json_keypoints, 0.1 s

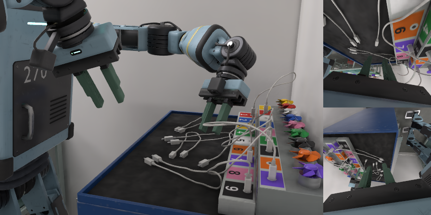R 361 -235 198, 22 45 -87, -96 -5 -27, 30. L 527 -29 91, -26 -55 -79, 82 -55 11, 30. Base. Camera 575 -730 310, -22 94 -24, 97 23 0
{"right": {"points": [334.1, -289.1, 301.6, 384.7, -234.1, 204.4, 336.6, -236.7, 190.8]}, "left": {"points": [558.6, 36.9, 185.8, 547.6, -43.2, 93.6, 506.4, -15.5, 88.0]}, "base": [0.0, 0.0, 0.000]}

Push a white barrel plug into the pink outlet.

{"right": {"points": [334.0, -289.2, 301.6, 384.6, -234.1, 204.4, 336.5, -236.7, 190.8]}, "left": {"points": [562.1, 32.1, 152.5, 542.3, -50.7, 64.3, 499.5, -24.9, 63.9]}, "base": [0.0, 0.1, 0.000]}
